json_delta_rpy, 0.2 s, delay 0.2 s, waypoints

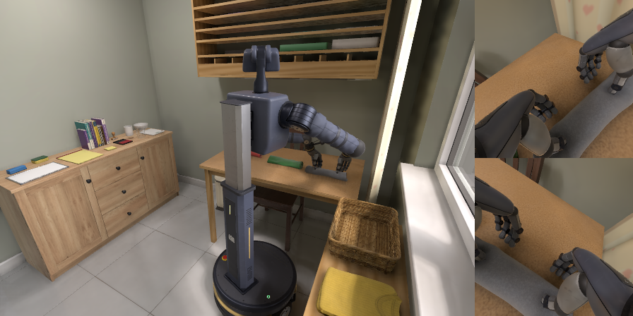R 626 -162 80, -25 9 -96, 91 37 -20, 43, tips 16 17 124, 21 74 126, 4 75 125, -12 74 122, -28 75 110. L 583 -37 79, -18 -28 -94, -98 -4 20, 42, tips 16 -17 124, 21 -75 125, 4 -75 126, -13 -72 122, -28 -74 110. Base. Camera -808 -811 788, 60 70 -39, 75 -66 -3

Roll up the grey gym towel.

{"right": {"position": {"x": 0.9, "y": 0.8, "z": 12.8}, "rotation": {"roll": 2.2, "pitch": -4.9, "yaw": -0.1}, "thumb": {"thumb_x": -1.2, "thumb_y": 0.2, "thumb_z": 0.5}, "index": {"index_x": -0.7, "index_y": 0.9, "index_z": -0.1}, "middle": {"middle_x": 0.0, "middle_y": 0.5, "middle_z": 0.0}, "ring": {"ring_x": 0.1, "ring_y": 0.2, "ring_z": 0.1}, "little": {"little_x": 0.4, "little_y": 2.0, "little_z": -0.5}}, "left": {"position": {"x": 2.0, "y": -1.6, "z": 11.8}, "rotation": {"roll": 1.9, "pitch": -5.3, "yaw": -0.1}, "grip": 0.46, "thumb": {"thumb_x": -2.4, "thumb_y": 1.4, "thumb_z": -0.2}, "index": {"index_x": 0.3, "index_y": 0.2, "index_z": 1.0}, "middle": {"middle_x": 0.0, "middle_y": -0.4, "middle_z": 0.0}, "ring": {"ring_x": 0.2, "ring_y": -3.4, "ring_z": -0.2}, "little": {"little_x": 1.4, "little_y": -3.5, "little_z": -0.6}}, "base": {"forward": 0.2, "left": -0.1, "turn_left": 0.0}}
